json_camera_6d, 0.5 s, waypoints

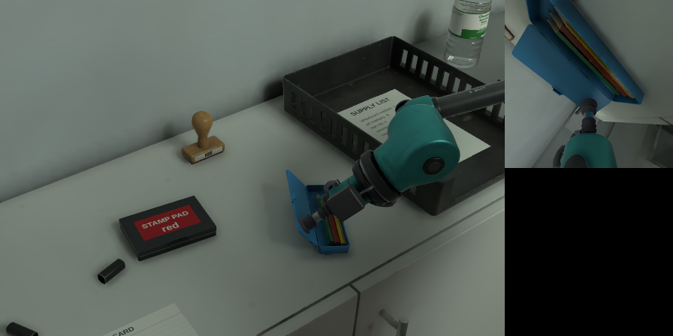R 66 74 947, -77 54 34, 59 81 5, 0. Camera 667, 1 -80 -60
{"arm": {"position": [0.066, 0.074, 0.947], "rotation": [0.248, -0.236, 0.940, 0.588, 0.807, 0.048], "gripper": 0.000}}

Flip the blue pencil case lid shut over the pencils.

{"arm": {"position": [0.061, 0.067, 0.950], "rotation": [0.333, -0.143, 0.932, 0.267, 0.962, 0.052], "gripper": 0.000}}
